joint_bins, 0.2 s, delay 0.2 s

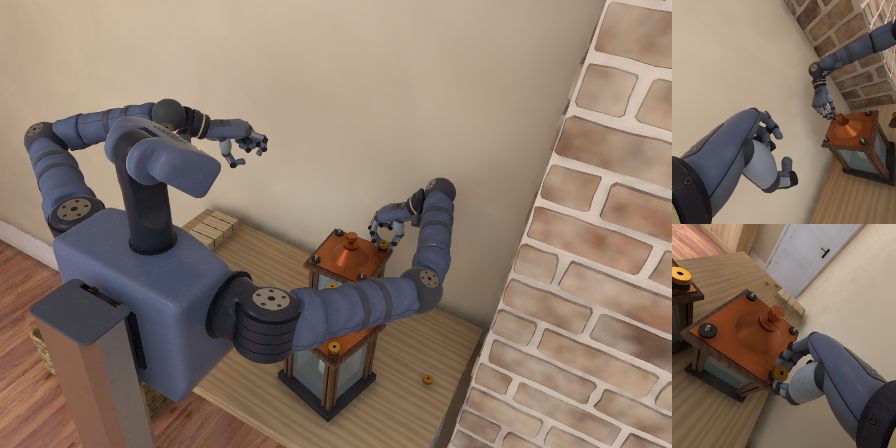R joints 78 34 -65 56 110 -88 -75, 623 -200 1077, 0 4 -100, -10 99 4, 18, tips 14 30 124, 24 63 125, 6 63 124, -9 40 65, -21 39 58. L joints 98 66 -73 128 83 -46 27, 480 116 1281, 33 -34 -88, -62 63 -47, 18, tips 17 -24 106, 17 -70 108, 6 -44 74, -10 -40 66, -21 -39 60. Torso joints 781. Base. Camera -450 -606 1994, 71 36 -61, 51 -86 7

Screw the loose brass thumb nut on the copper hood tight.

127 145 119 169 85 164 222 4 128 124 130 128 130 129 128 130 129 128 128 127 128 128 127 128 128 128 128 128 128 128 48 128 128 128 128 128 128 128 128 128 128 128 128 128 128 128 128 128 128 128
